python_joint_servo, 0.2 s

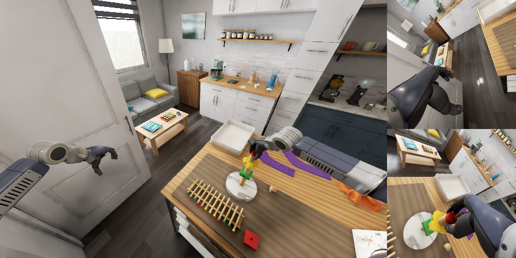R joints 63 86 -95 91 64 -55 38, 567 -312 1200, -1 0 -100, 100 -2 -1, 23, tips 14 28 124, 25 65 126, 6 66 125, -10 40 59, -21 40 54. L joints 84 75 -83 95 75 -61 -3, 496 400 1212, 2 3 -100, -98 20 -1, 74, tips 15 -2 124, 24 -91 125, 7 -91 126, -10 -40 66, -21 -39 60. Torso joints 832. Base. Head 0 37. Camera 120 0 1707, 79 0 -61, 0 -100 0
right.servo_j([1.095, 1.496, -1.650, 1.592, 1.115, -0.958, 0.659])
right.gripper.move(0.023)
right.move_thumb(0.014, 0.028, 0.124)
right.move_index(0.025, 0.065, 0.126)
right.move_middle(0.006, 0.066, 0.125)
right.move_ring(-0.010, 0.040, 0.059)
right.move_little(-0.021, 0.040, 0.054)
left.servo_j([1.461, 1.303, -1.442, 1.660, 1.311, -1.056, -0.050])
left.gripper.move(0.074)
left.move_thumb(0.015, -0.002, 0.124)
left.move_index(0.024, -0.091, 0.125)
left.move_middle(0.007, -0.091, 0.126)
left.move_ring(-0.010, -0.040, 0.066)
left.move_little(-0.021, -0.039, 0.060)
torso.move(0.832)
base.move(0.000, 0.000, 0.000)
head.move(0.001, 0.650)

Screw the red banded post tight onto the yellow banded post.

right.servo_j([0.995, 1.490, -1.649, 1.620, 0.891, -1.204, 1.182])
right.gripper.move(0.008)
right.move_thumb(0.017, 0.040, 0.121)
right.move_index(0.022, 0.056, 0.123)
right.move_middle(0.006, 0.062, 0.123)
right.move_ring(-0.010, 0.041, 0.057)
right.move_little(-0.021, 0.041, 0.052)
left.move_index(0.024, -0.092, 0.125)
left.move_little(-0.022, -0.039, 0.059)
